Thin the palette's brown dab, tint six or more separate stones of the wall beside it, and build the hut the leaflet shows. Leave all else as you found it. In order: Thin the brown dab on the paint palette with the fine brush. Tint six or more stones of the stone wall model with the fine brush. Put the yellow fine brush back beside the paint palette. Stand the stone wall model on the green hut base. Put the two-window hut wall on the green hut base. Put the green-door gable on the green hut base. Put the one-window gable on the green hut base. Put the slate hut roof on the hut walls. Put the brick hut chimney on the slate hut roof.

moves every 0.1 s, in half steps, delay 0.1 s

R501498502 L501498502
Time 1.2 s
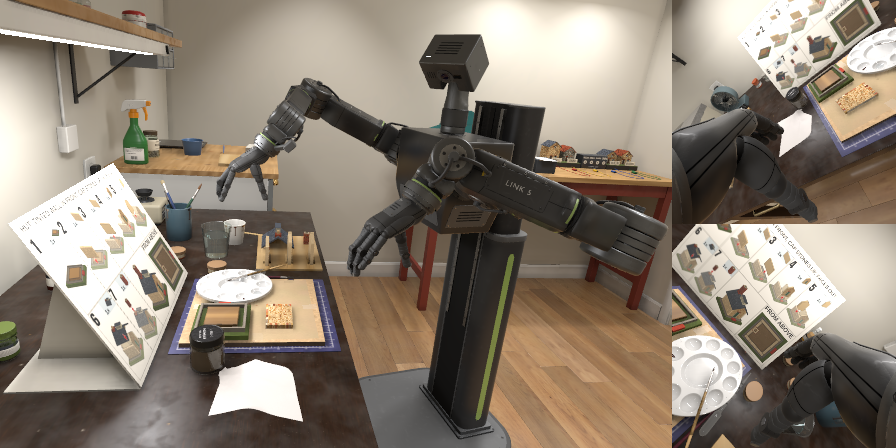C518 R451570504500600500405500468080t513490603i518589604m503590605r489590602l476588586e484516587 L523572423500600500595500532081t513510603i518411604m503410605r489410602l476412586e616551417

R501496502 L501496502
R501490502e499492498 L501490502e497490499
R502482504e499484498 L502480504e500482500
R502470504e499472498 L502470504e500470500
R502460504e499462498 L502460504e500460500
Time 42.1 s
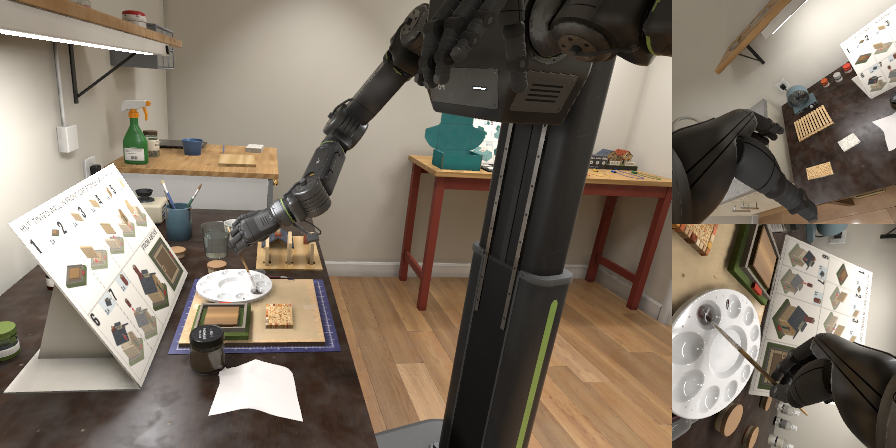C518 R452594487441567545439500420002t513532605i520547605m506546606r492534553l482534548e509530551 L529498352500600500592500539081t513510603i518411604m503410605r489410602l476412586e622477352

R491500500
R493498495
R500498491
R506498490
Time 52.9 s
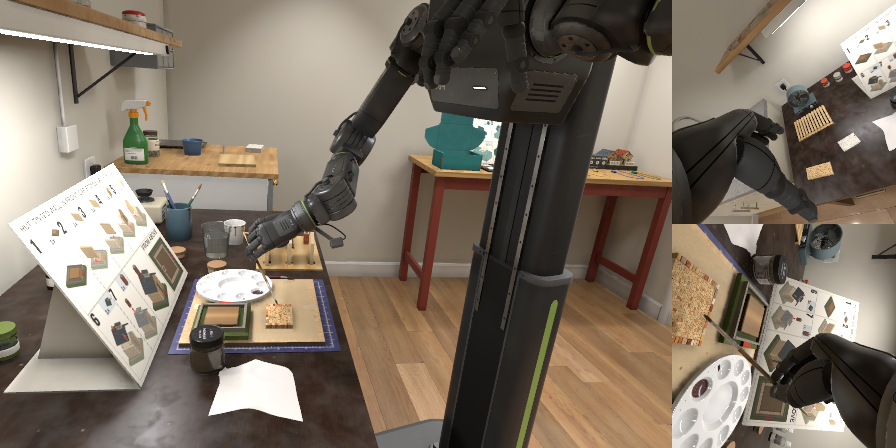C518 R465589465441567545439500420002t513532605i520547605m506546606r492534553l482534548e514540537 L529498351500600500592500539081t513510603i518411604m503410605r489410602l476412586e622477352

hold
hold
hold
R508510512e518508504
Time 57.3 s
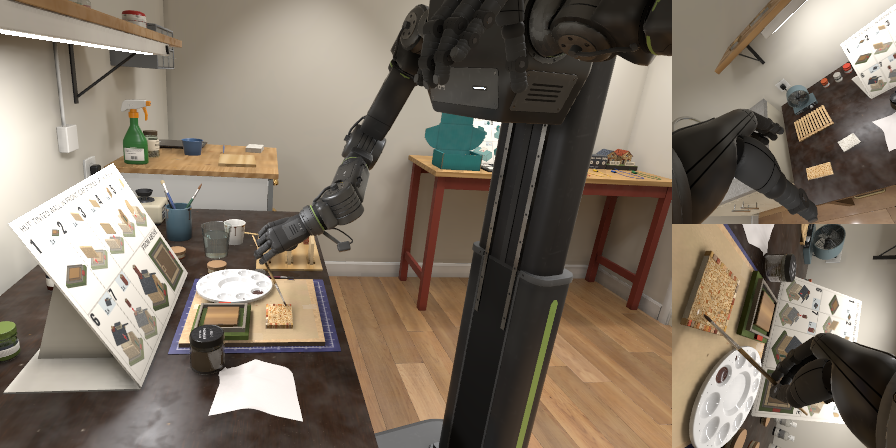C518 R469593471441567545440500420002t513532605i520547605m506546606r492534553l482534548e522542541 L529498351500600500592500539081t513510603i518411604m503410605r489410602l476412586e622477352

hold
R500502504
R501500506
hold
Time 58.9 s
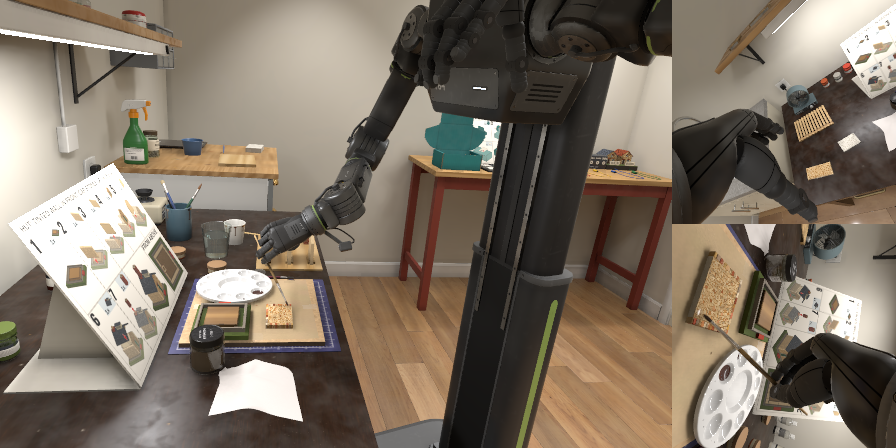C518 R470592472441567545439500420002t513532605i520547605m506546606r492534553l482534548e523542542 L529498351500600500592500539081t513510603i518411604m503410605r489410602l476412586e622477352

hold
R501498502
hold
hold
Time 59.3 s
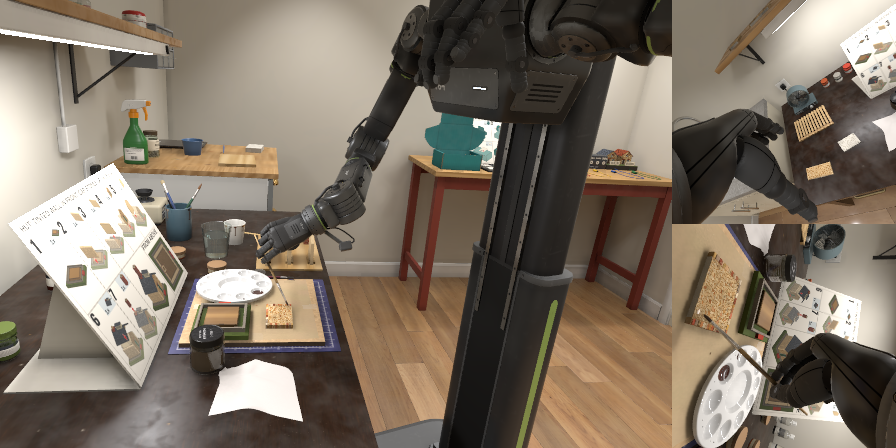C518 R470592471441567545439500420002t513532605i520547605m506546606r492534553l482534548e523542542 L529498351500600500592500539081t513510603i518411604m503410605r489410602l476412586e622477352

hold
R500500491
R499500480
R501504479
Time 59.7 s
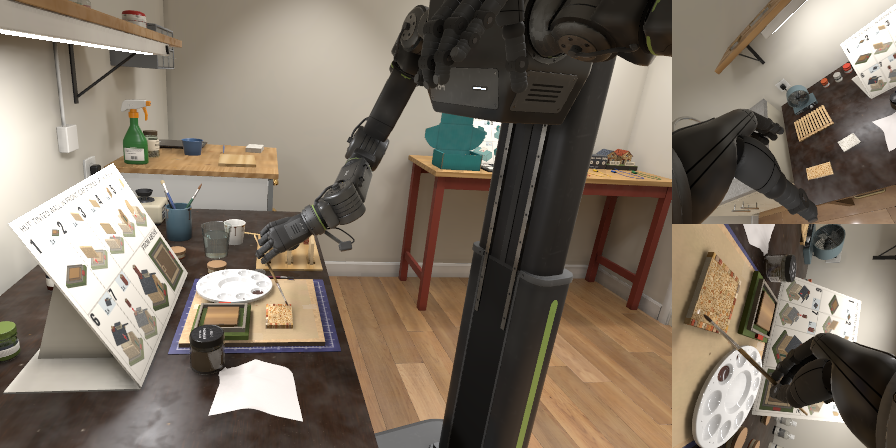C518 R470592470441567545439500420002t513532605i520547605m506546606r492534553l482534548e523543541 L529498352500600500592500539081t513510603i518411604m503410605r489410602l476412586e622477352

R501508488
hold
R501504502
R501502506
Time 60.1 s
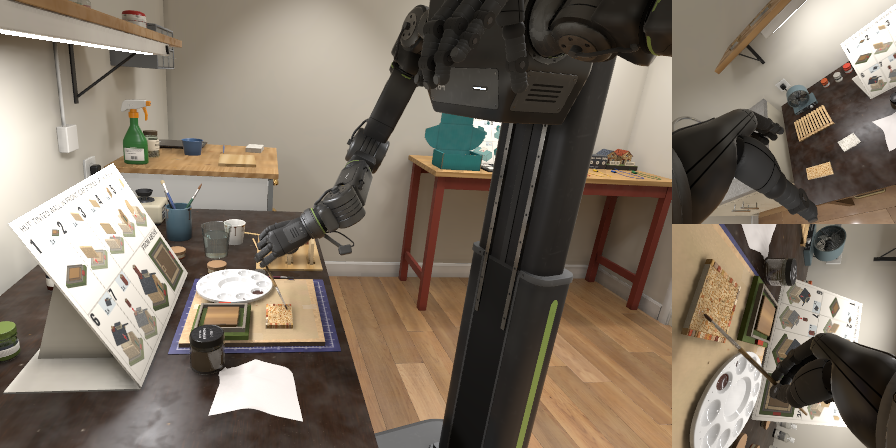C518 R469593468441567545439500420002t513532605i520547605m506546606r492534553l482534548e523543539 L529498351500600500592500539081t513510603i518411604m503410605r489410602l476412586e622477352

hold
hold
R504498503
R503498501
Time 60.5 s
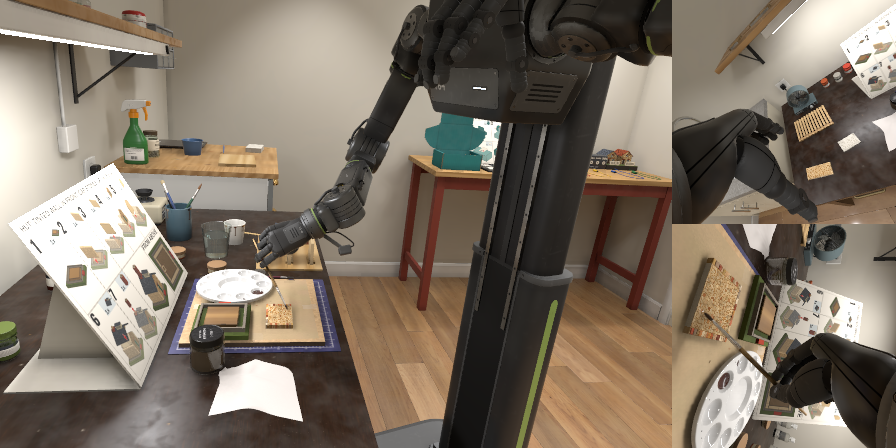C518 R470593469441567545439500420002t513532605i520547605m506546606r492534553l482534548e523543539 L529498351500600500592500539081t513510603i518411604m503410605r489410602l476412586e622477352

R504498498
hold
R500500500
R499500503
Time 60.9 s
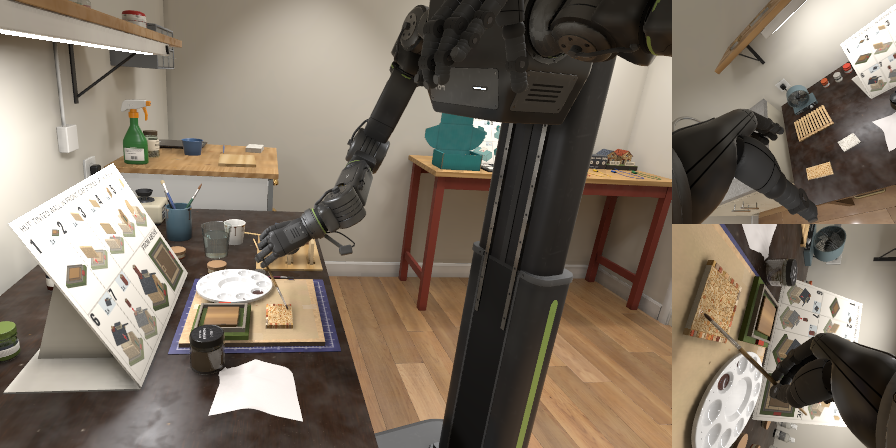C518 R470593468441567545439500420002t513532605i520547605m506546606r492534553l482534548e523543539 L529498351500600500592500539081t513510603i518411604m503410605r489410602l476412586e622477352

R500498504
R501494506
R502490504
R504492489
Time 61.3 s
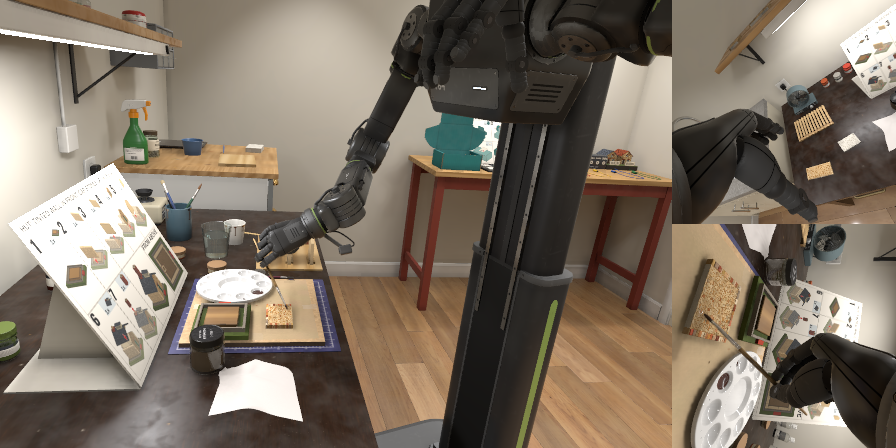C518 R470593469441567545439500420002t513532605i520547605m506546606r492534553l482534548e523543539 L529498351500600500592500539081t513510603i518411604m503410605r489410602l476412586e622477352

R504494473e509510473
R505498462e520516461
R506498459e520516459
R508498462
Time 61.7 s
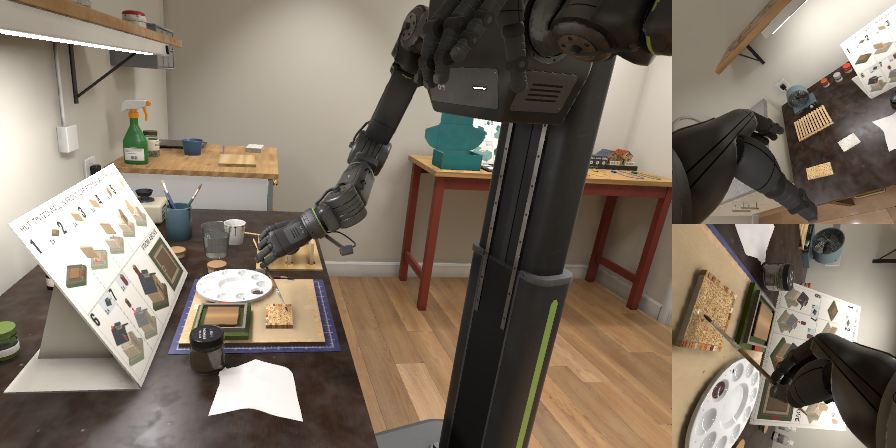C518 R470592464441567545439500420002t513532605i520547605m506546606r492534553l482534548e525545534 L529498351500600500592500539081t513510603i518411604m503410605r489410602l476412586e622477352

R507498470
R504504480
R503508492
R502508499
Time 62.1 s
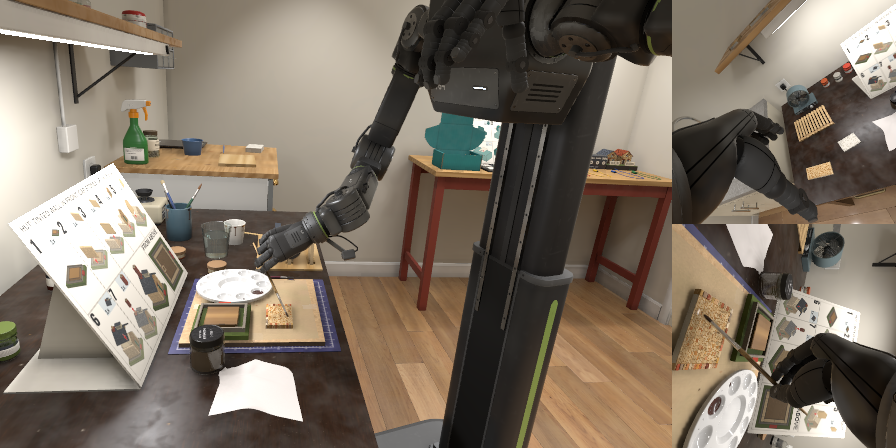C518 R471593460441567545439500420002t513532605i520547605m506546606r492534553l482534548e526546530 L529498351500600500592500539081t513510603i518411604m503410605r489410602l476412586e622477352

hold
R500502504
R501500506
hold
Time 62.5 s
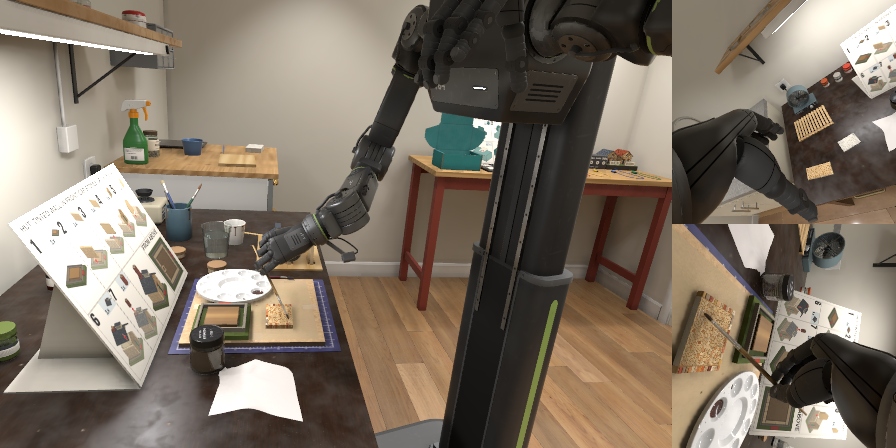C518 R471593460441567545439500420002t513532605i520547605m506546606r492534553l482534548e526546530 L529498351500600500592500539081t513510603i518411604m503410605r489410602l476412586e622477352

R504498503
hold
R504500498
R502500499
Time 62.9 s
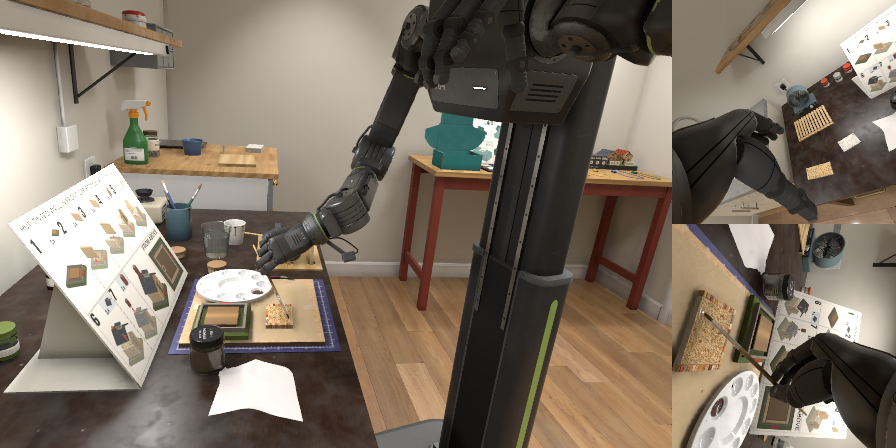C518 R471593460441567545439500420002t513532605i520547605m506546606r492534553l482534548e527546531 L529498351500600500592500539081t513510603i518411604m503410605r489410602l476412586e622477352

R500500500
R499498503
R500498504
R501494506
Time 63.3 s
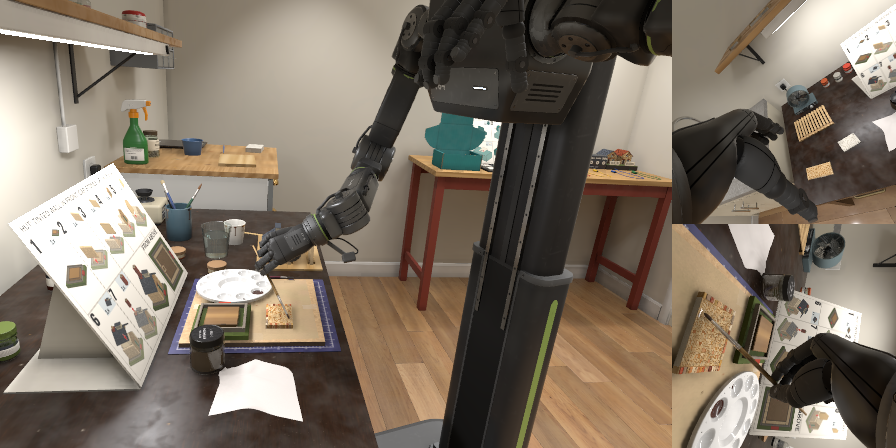C518 R471593459441567545439500420002t513532605i520547605m506546606r492534553l482534548e527546530 L529498351500600500592500539081t513510603i518411604m503410605r489410602l476412586e622477352

R500490504
R495490503
R487494502
R489502501
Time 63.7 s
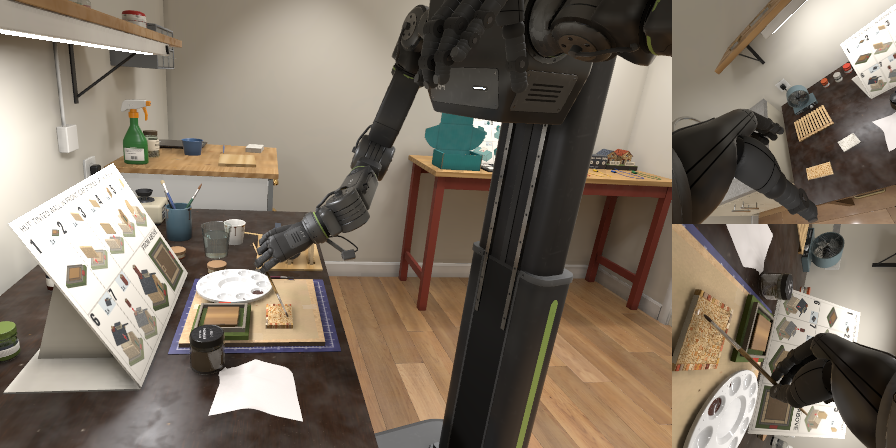C518 R470592460441567545439500420002t513532605i520547605m506546606r492534553l482534548e526546531 L529498351500600500592500539081t513510603i518411604m503410605r489410602l476412586e622477352

R492508502
hold
R500504504
hold
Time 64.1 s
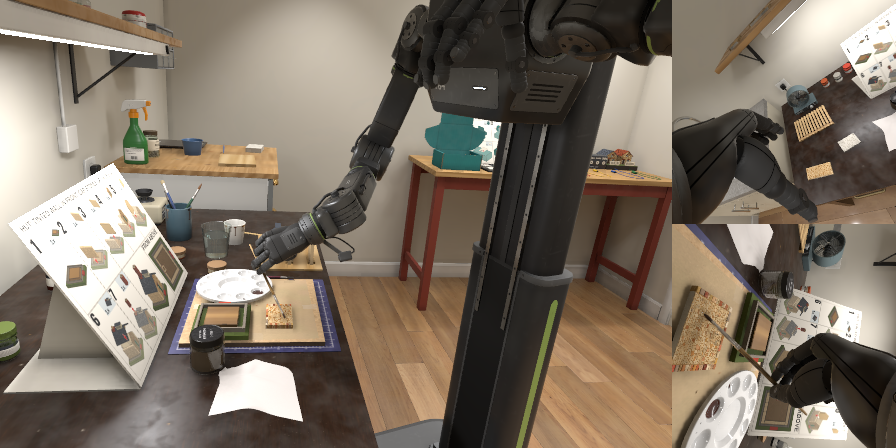C518 R469593460441567545439500420002t513532605i520547605m506546606r492534553l482534548e526546530 L529498351500600500592500539081t513510603i518411604m503410605r489410602l476412586e622477352

R501500506
hold
R502500504
R503500501
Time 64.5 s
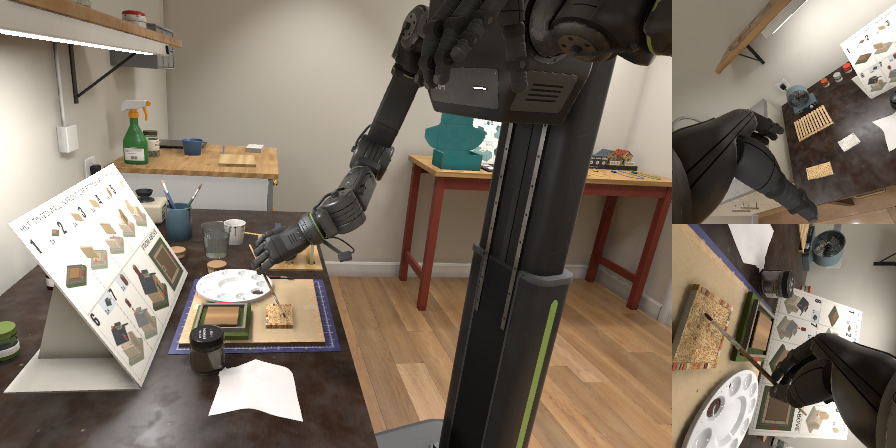C518 R469593460441567545439500420002t513532605i520547605m506546606r492534553l482534548e526546531 L529498351500600500592500539081t513510603i518411604m503410605r489410602l476412586e622477352

R504498498
R502498499
hold
R499500503
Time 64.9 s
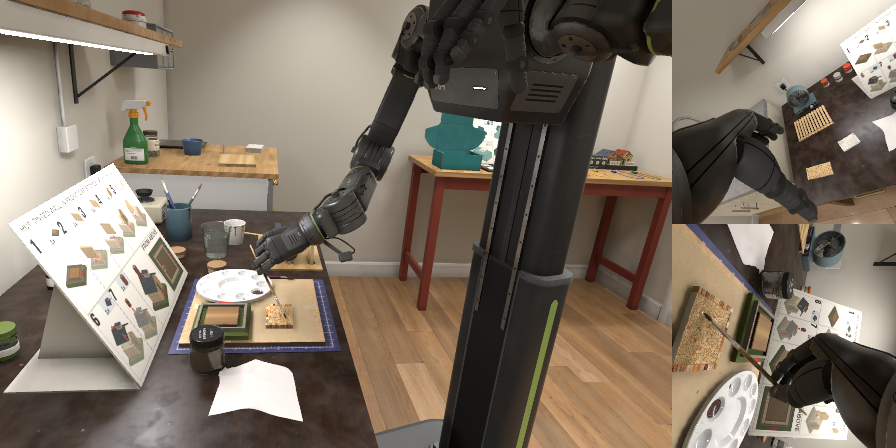C518 R470593460441567545439500420002t513532605i520547605m506546606r492534553l482534548e526546530 L529498351500600500592500539081t513510603i518411604m503410605r489410602l476412586e622477352

R500498504
R501494506
R501490506
hold
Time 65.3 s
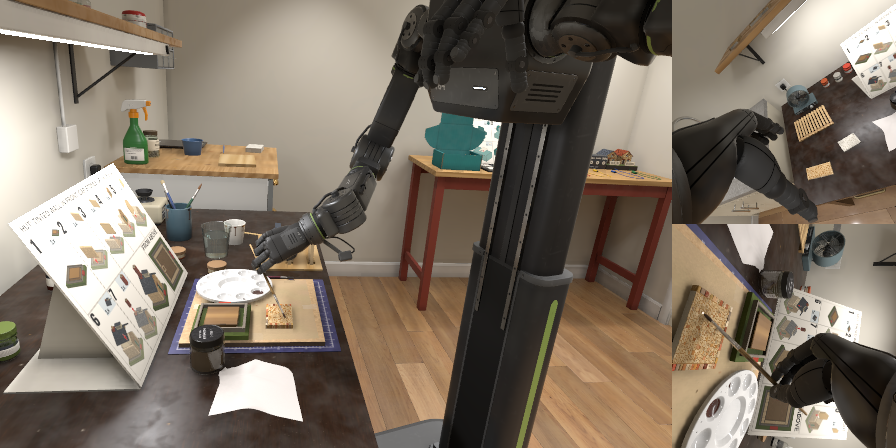C518 R469593460441567545440500420002t513532605i520547605m506546606r492534553l482534548e526546531 L529498351500600500592500539081t513510603i518411604m503410605r489410602l476412586e622477352

hold
hold
R501498502
hold
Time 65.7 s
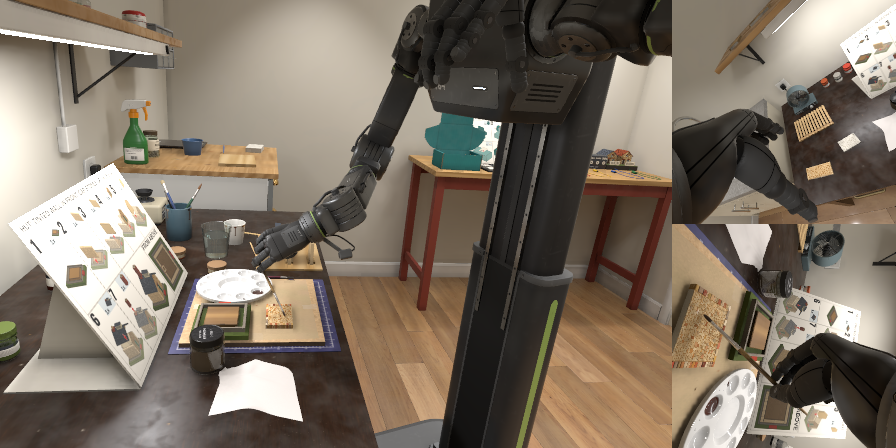C518 R469592460441567545439500420002t513532605i520547605m506546606r492534553l482534548e526546531 L529498351500600500592500539081t513510603i518411604m503410605r489410602l476412586e622477352

hold
R490498498
R479498495
R473498491
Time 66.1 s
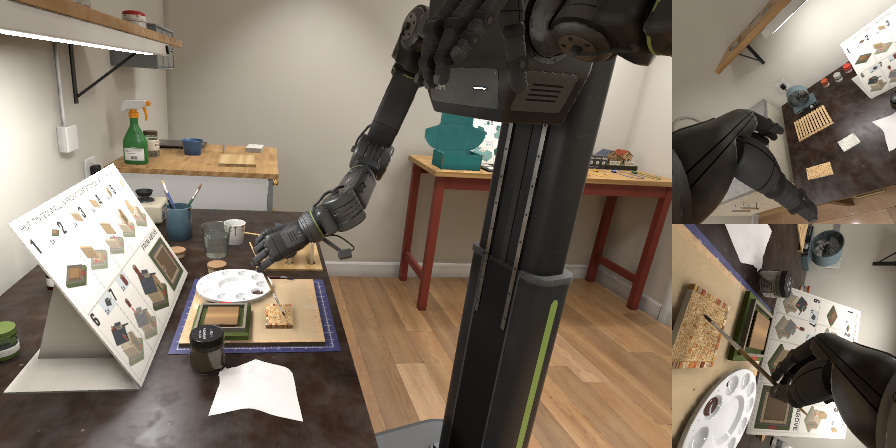C518 R468592460441567545439500420002t513532605i520547605m506546606r492534553l482534548e525546530 L529498351500600500592500539081t513510603i518411604m503410605r489410602l476412586e622477352

R473500491
R481504494
R491508500
hold
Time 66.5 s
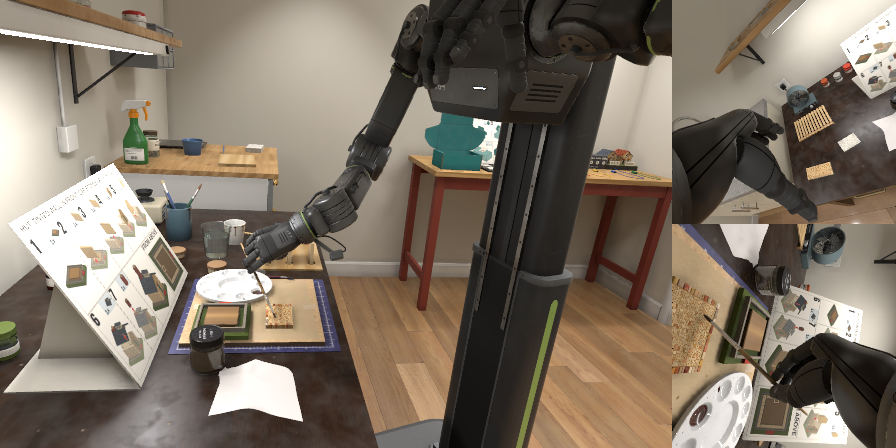C518 R465593458441567545439500420002t513532605i520547605m506546606r492534553l482534548e524546528 L529498351500600500592500539081t513510603i518411604m503410605r489410602l476412586e622477352

hold
R500502504
R501500506
hold
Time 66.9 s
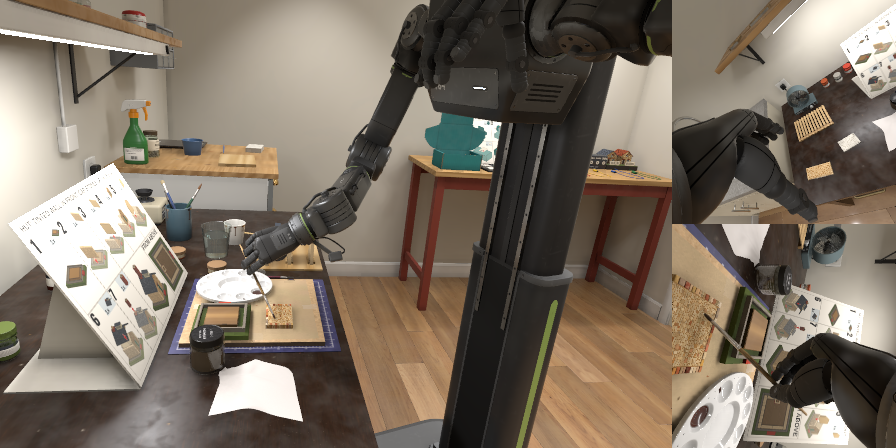C518 R464593459441567545439500420002t513532605i520547605m506546606r492534553l482534548e524546528 L529498351500600500592500539081t513510603i518411604m503410605r489410602l476412586e622477352

hold
R503500501
R504500498
hold
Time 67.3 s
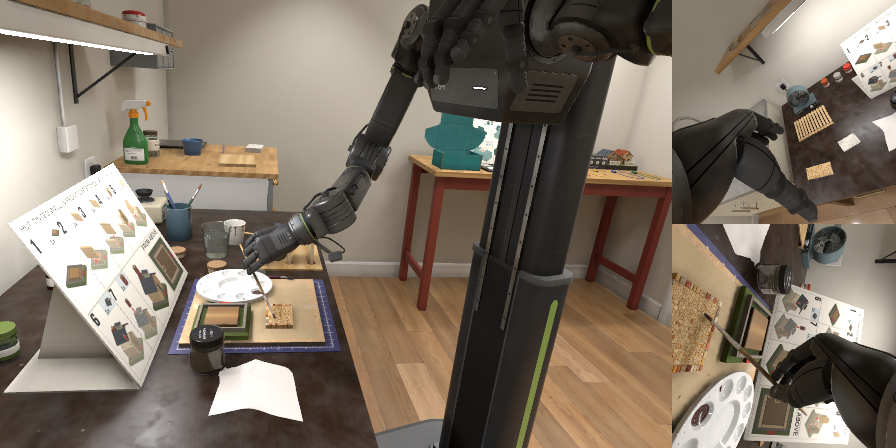C518 R465593459441567545439500420002t513532605i520547605m506546606r492534553l482534548e524546529 L529498351500600500592500539081t513510603i518411604m503410605r489410602l476412586e622477352

hold
R499498503
R500498504
R501494506
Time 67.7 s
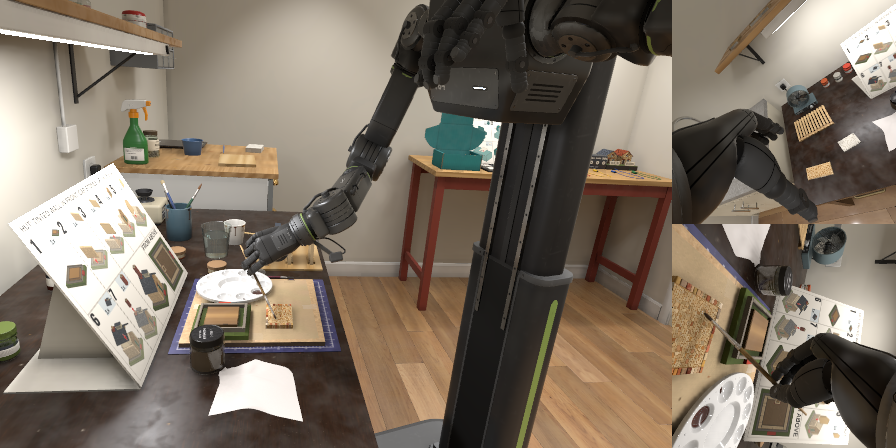C518 R465593458441567545439500420002t513532605i520547605m506546606r492534553l482534548e524546528 L529498351500600500592500539081t513510603i518411604m503410605r489410602l476412586e622477352

R499490503
R494490492
R487494482
R487502482
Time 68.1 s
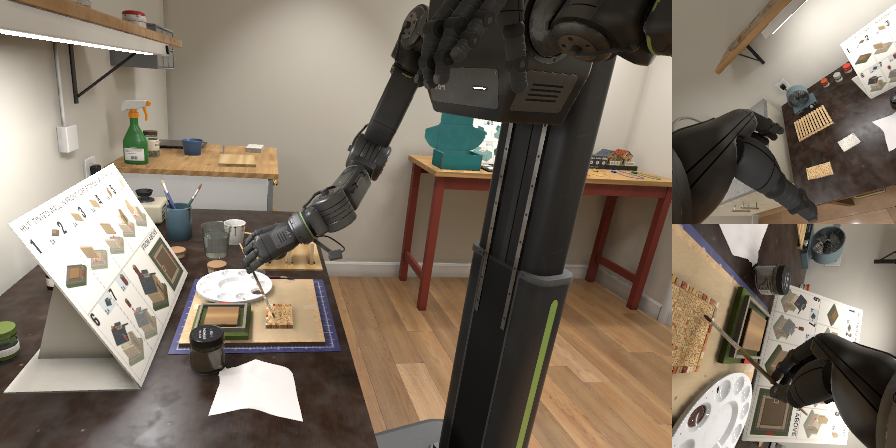C518 R464592458441567545439500420002t513532605i520547605m506546606r492534553l482534548e523546527 L529498352500600500592500539081t513510603i518411604m503410605r489410602l476412586e622477352

R492508488
hold
R499504503
R501500506
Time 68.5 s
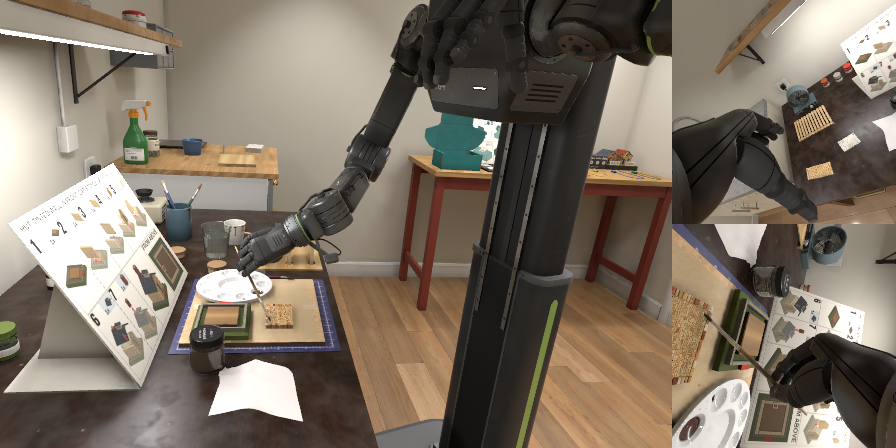C518 R463593456441567545439500420002t513532605i520547605m506546606r492534553l482534548e523546525 L529498351500600500592500539081t513510603i518411604m503410605r489410602l476412586e622477352

hold
hold
R502500504
R503500501
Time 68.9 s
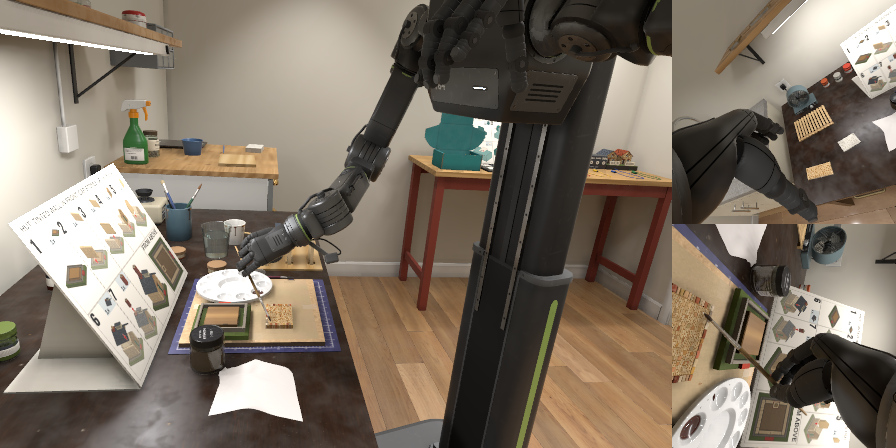C518 R463593456441567545439500420002t513532605i520547605m506546606r492534553l482534548e523546526 L529498351500600500592500539081t513510603i518411604m503410605r489410602l476412586e622477352

R502500499
hold
hold
hold
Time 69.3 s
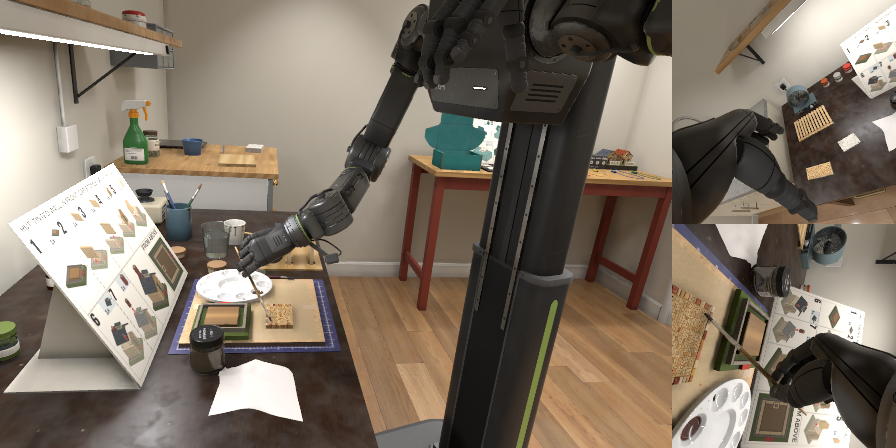C518 R463594456441567545439500420002t513532605i520547605m506546606r492534553l482534548e523546525 L529498351500600500592500539081t513510603i518411604m503410605r489410602l476412586e622477352

R500498504
R501494506
R500490509
R500490518
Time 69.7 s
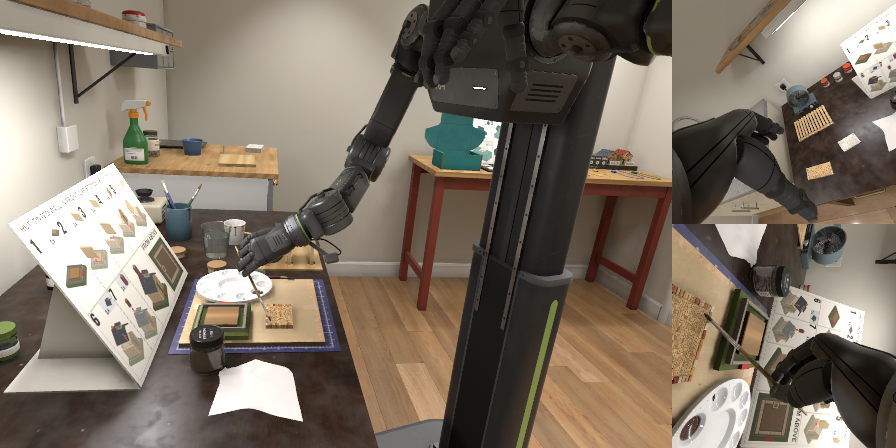C518 R463593456441567545439500420002t513532605i520547605m506546606r492534553l482534548e523546526 L529498351500600500592500539081t513510603i518411604m503410605r489410602l476412586e622477352

R497494530
R497496538
R495498543e494490537
R495498538
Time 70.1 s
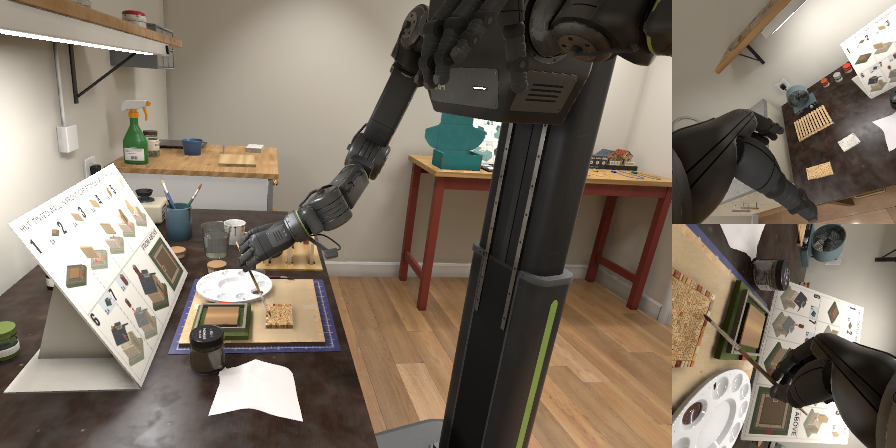C518 R462592461441567545440500420002t513532605i520547605m506546606r492534553l482534548e523545531 L529498351500600500592500539081t513510603i518411604m503410605r489410602l476412586e622477352

R497500533
R498504523
R500508513
R502508508
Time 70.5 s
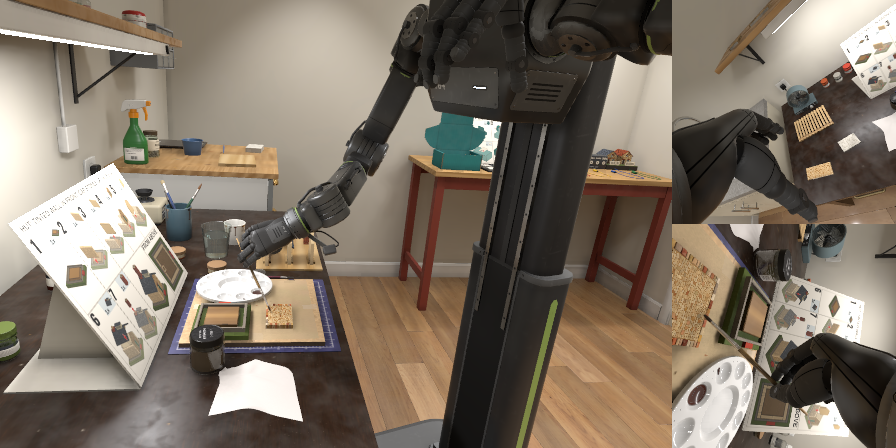C518 R461593465441567545440500420002t513532605i520547605m506546606r492534553l482534548e522544534 L529498351500600500592500539081t513510603i518411604m503410605r489410602l476412586e622477352

hold
R501502506
R501500506
hold
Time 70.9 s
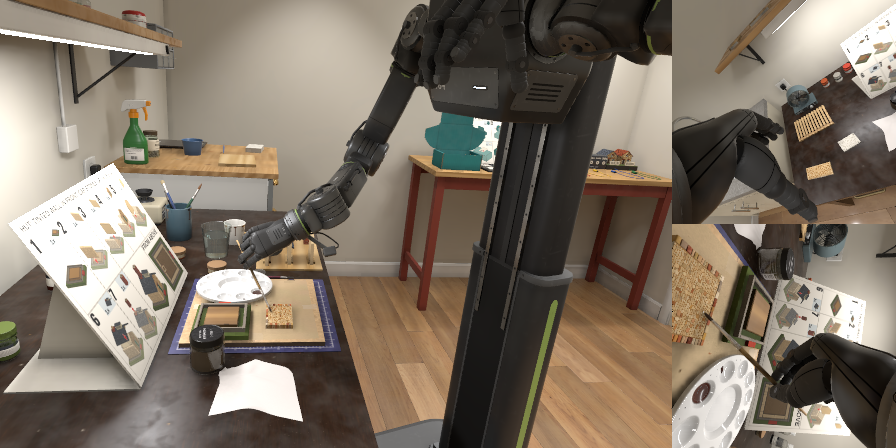C518 R462594466441567545439500420002t513532605i520547605m506546606r492534553l482534548e522544534 L529498351500600500592500539081t513510603i518411604m503410605r489410602l476412586e622477352

hold
R503498501
R504498498
hold
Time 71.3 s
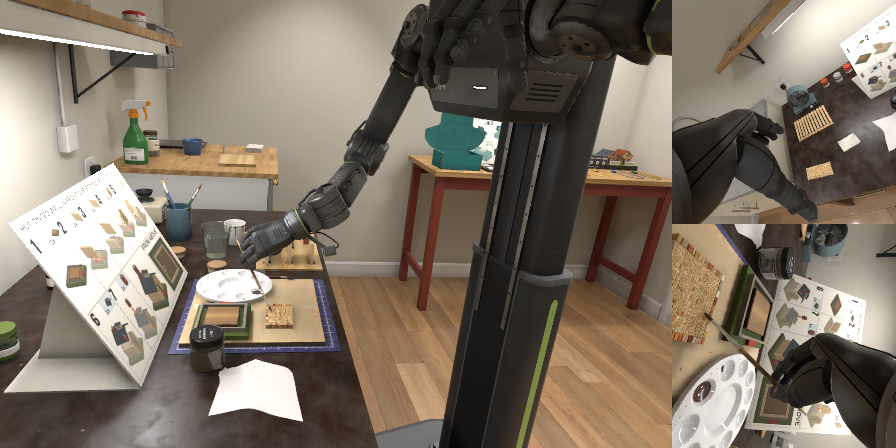C518 R462593466441567545439500420002t513532605i520547605m506546606r492534553l482534548e522544534 L529498351500600500592500539081t513510603i518411604m503410605r489410602l476412586e622477352

R500500500
R499500503
R500498504
R501494506
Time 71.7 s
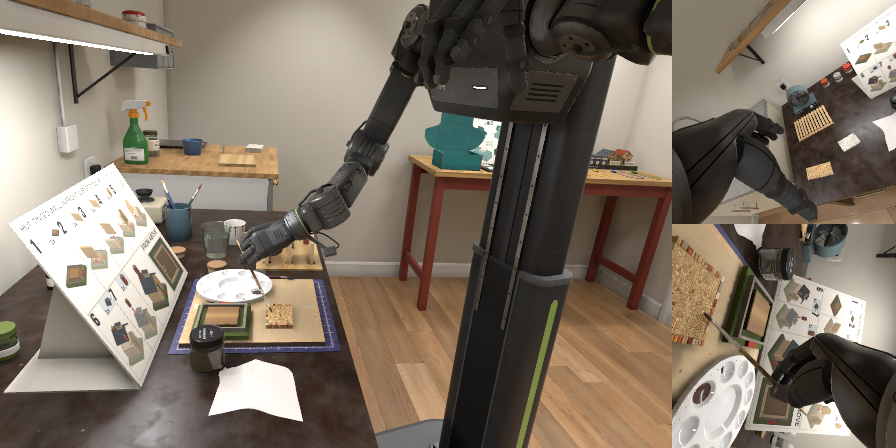C518 R462593465441567545439500420002t513532605i520547605m506546606r492534553l482534548e522544534 L529498351500600500592500539081t513510603i518411604m503410605r489410602l476412586e622477352

R500490504
hold
hold
hold
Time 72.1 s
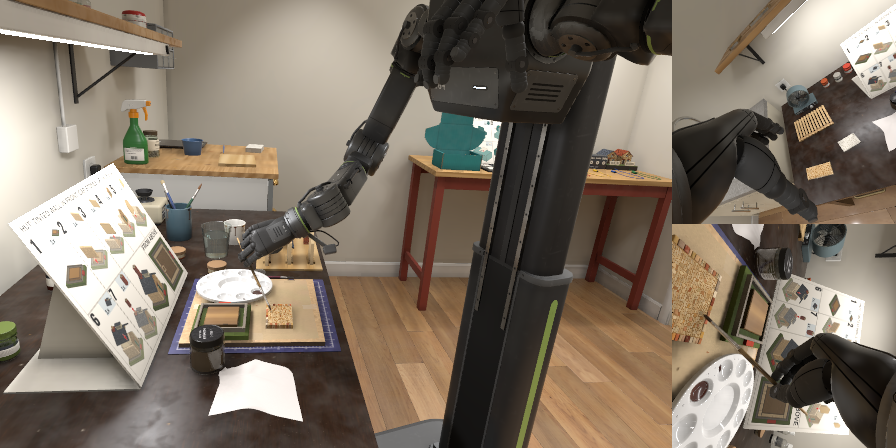C518 R462592466441567545440500420002t513532605i520547605m506546606r492534553l482534548e522544535 L529498351500600500592500539081t513510603i518411604m503410605r489410602l476412586e622477352

R502498504
hold
hold
hold
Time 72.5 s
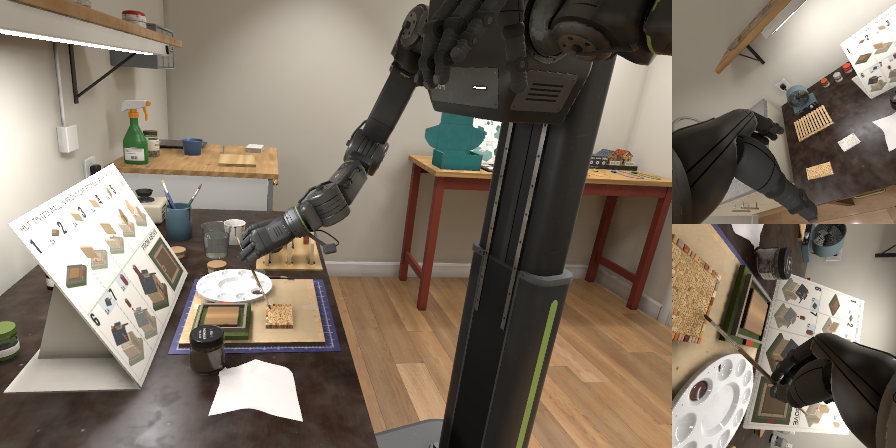C518 R462592466441567545439500420002t513532605i520547605m506546606r492534553l482534548e522544535 L529498351500600500592500539081t513510603i518411604m503410605r489410602l476412586e622477352

hold
hold
hold
hold
